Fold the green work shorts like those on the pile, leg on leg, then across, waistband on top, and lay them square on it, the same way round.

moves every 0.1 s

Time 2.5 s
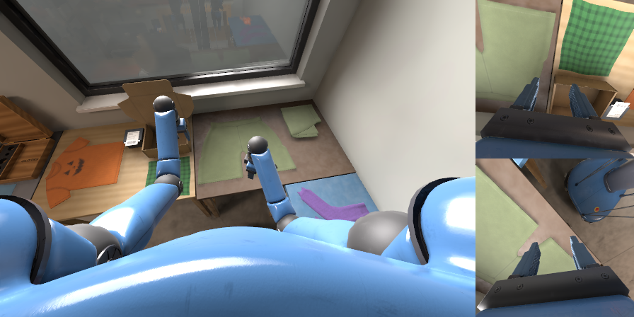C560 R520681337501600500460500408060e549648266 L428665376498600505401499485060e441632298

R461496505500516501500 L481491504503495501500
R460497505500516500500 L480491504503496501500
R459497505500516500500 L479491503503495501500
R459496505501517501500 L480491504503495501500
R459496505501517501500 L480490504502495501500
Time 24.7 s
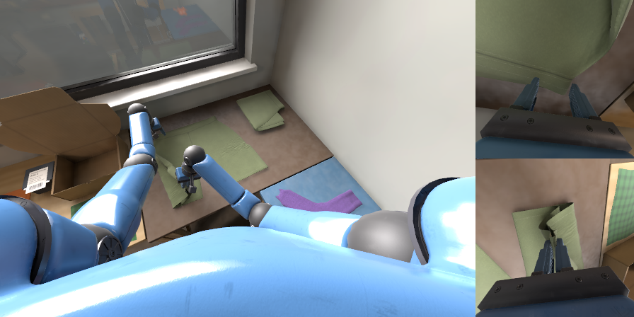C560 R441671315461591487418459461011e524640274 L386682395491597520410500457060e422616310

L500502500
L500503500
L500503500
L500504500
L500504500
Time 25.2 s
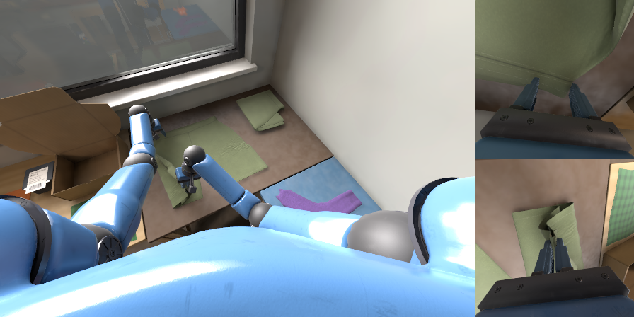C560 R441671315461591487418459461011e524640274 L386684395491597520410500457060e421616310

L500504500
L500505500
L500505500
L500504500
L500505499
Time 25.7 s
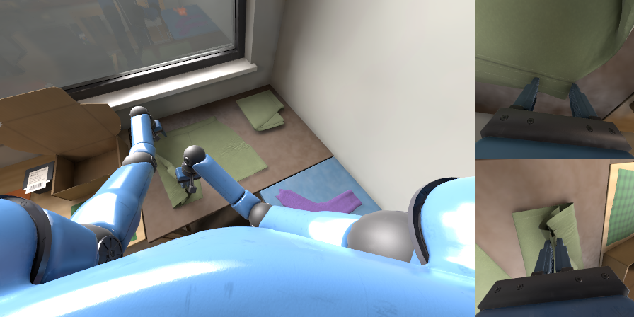C560 R441671315461591487418459461011e524640275 L386686396491597521410500457060e421615311

L500500500
hold
hold
hold
hold
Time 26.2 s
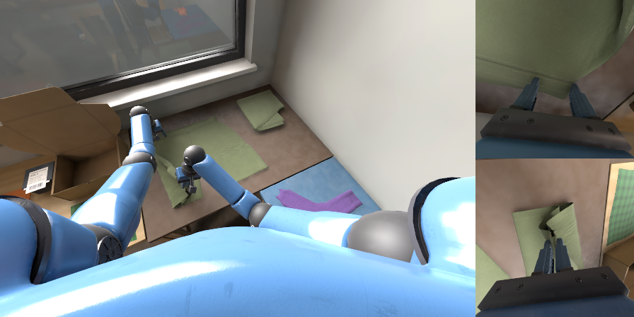C560 R441671315461591487418459461011e524640275 L386686396491597520410500457060e421615311

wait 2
L500501500
L501502499
hold
L500503500
L500503500
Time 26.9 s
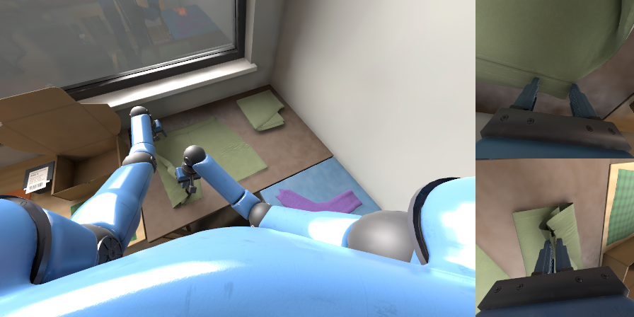C560 R441671315461591487418459461011e524640275 L386686396491597521410500457060e421615311

hold
hold
L500503500500499501490
L500503500500499501490
L500503499500500500490
hold
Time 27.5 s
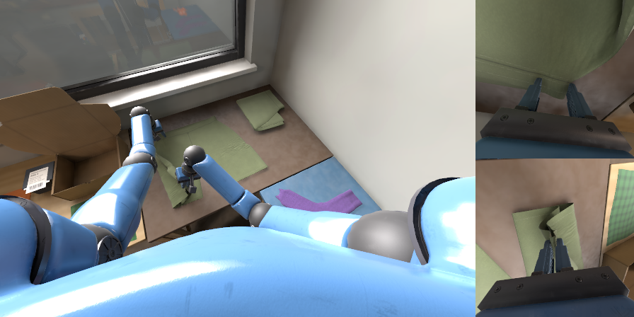C560 R441671315461591487418459461011e524640275 L386686396490597521410501457050e421615311

L500504499499500500490
L500504499499500501490
L499503499500500501490
hold
L499504500499500500493
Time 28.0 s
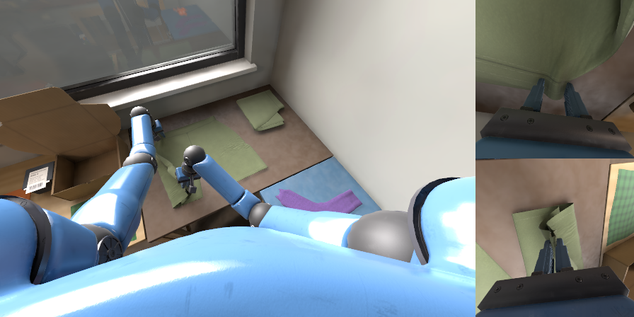C560 R441671315461591487418459461011e524640275 L386686396490597521410500457040e421616310

hold
L499504499
hold
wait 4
L499504499500500501490
L499505499500500501490
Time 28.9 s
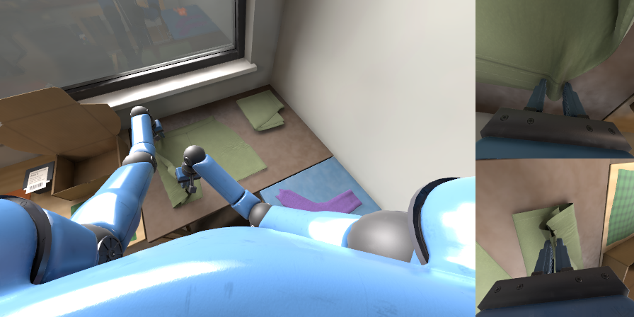C560 R441671315461591487418459461011e524640275 L386686396490597521410500457034e421615311

L499505499500500500490
L499504499499500500490
L499504499499500501490
L499505499500500501490
L499504499500500500492
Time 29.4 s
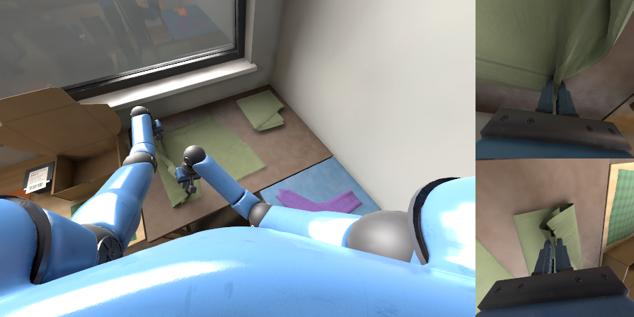C560 R441671315461591487418459461011e524640275 L386686396490597521410500457012e421615311

L498504498499500500494
L498504499499500500495
L499504499500500500495
hold
hold
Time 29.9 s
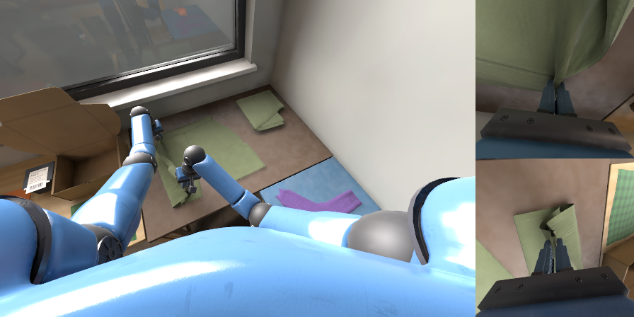C560 R441671315461591487418459461011e524640275 L386686396491597521410501457009e421615311

hold
hold
L499503499
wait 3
R503498501501500500500 L500499499
R507495502502501501500 L502495499500501501500
R510494502502502502500 L503490501
R511493502502501502500 L505487502501500501500
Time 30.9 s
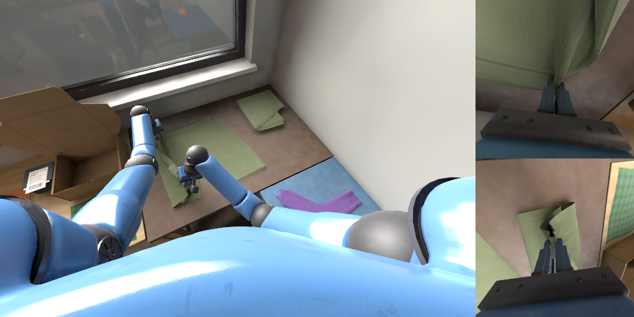C560 R444669315459591490418459461011e527641273 L387684395490597521410500457009e423617309

R513491502503501502500 L506485502
R514490503503502502500 L507485502501500501500
R515490504503502502500 L509485503501500501500
R515489504503501502500 L510486504501500501500
R516487504503502502500 L512486505501500501500
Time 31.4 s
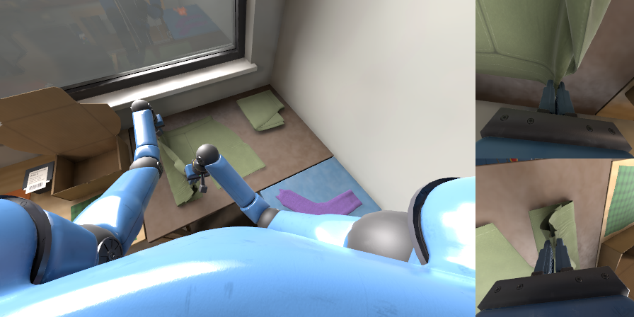C560 R452664317455589496418457461011e532644271 L391676397488597523410499457009e425619308

R516486504503502502500 L514485506501500501500
R517486504503502502500 L515485506501500502500
R517485505503502502500 L515486507
R517486505503501502500 L517489507500501502500
R518488505503501501500 L517491508500500502500
